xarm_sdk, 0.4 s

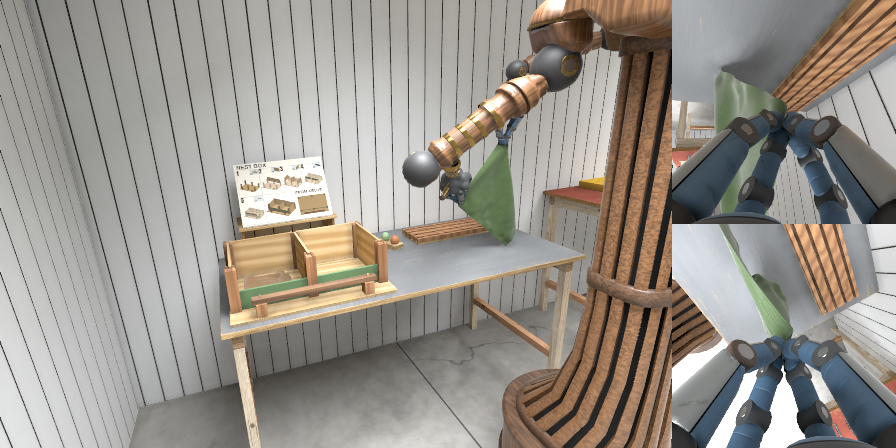R 603 -57 504, 18 -1 -98, 29 -96 6, 2, tips 0 -11 182, 8 1 179, 1 11 184, -10 -3 184. L 604 160 262, 40 -50 -77, 41 85 -34, 0, tips 0 11 182, 12 0 183, 0 -5 182, -14 3 175. Base. Camera -776 1164 683, 91 -28 -30, -31 -95 -7
right.set_servo_cartesian([603.0, -57.3, 504.3, 176.5, -9.5, 17.4])
right.set_gripper_position(9)
right.move_thumb(0.0, -10.7, 181.5)
right.move_index(8.0, 1.3, 179.2)
right.move_middle(1.4, 11.0, 184.1)
right.move_ring(-10.2, -3.0, 183.7)
left.set_servo_cartesian([604.3, 159.9, 261.6, -156.2, 33.0, 167.9])
left.set_gripper_position(0)
left.move_thumb(0.0, 11.2, 181.9)
left.move_index(11.9, -0.3, 182.5)
left.move_middle(-0.2, -5.4, 181.8)
left.move_ring(-14.5, 2.9, 174.9)
base.move(0.0, 0.0, 0.0)

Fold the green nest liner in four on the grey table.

right.set_servo_cartesian([614.0, -80.4, 497.3, 174.3, -11.8, 23.0])
right.set_gripper_position(0)
right.move_thumb(0.0, 26.8, 153.1)
right.move_index(-36.6, 0.1, 140.1)
right.move_middle(0.0, -46.3, 139.1)
right.move_ring(47.0, -0.2, 138.7)
left.set_servo_cartesian([616.6, 173.2, 294.1, -165.3, 30.4, 160.4])
left.move_thumb(0.0, -27.4, 153.0)
left.move_index(-40.0, 0.2, 138.8)
left.move_middle(0.0, 45.7, 140.3)
left.move_ring(19.1, 0.1, 148.4)
